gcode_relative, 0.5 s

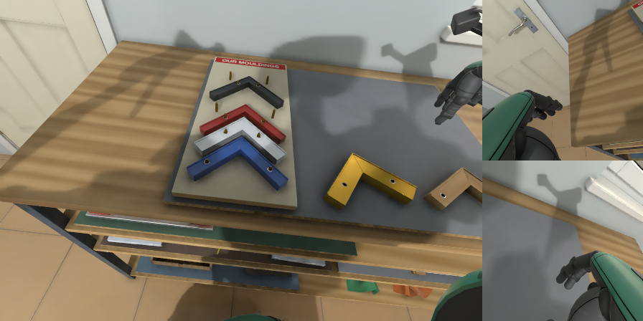R 427 -567 898, 0 1 -100, 61 -80 -1, 49, tips 15 15 124, 24 79 125, 7 79 125, -10 40 66, -22 39 60. L 424 233 1021, 0 0 -100, -100 0 0, 96, tips 15 12 123, 21 -106 124, 4 -106 125, -12 -107 122, -28 -104 102. Base. Head -17 37. Camera 193 -26 1172, 58 -23 -78, -28 -96 8

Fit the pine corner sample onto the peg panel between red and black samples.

T1 G91 G1 X0.0 Y0.0 Z0.0 A0.0 B0.0 C0.0 S48.8
M100 (base) 43.2 78.7 -15.2
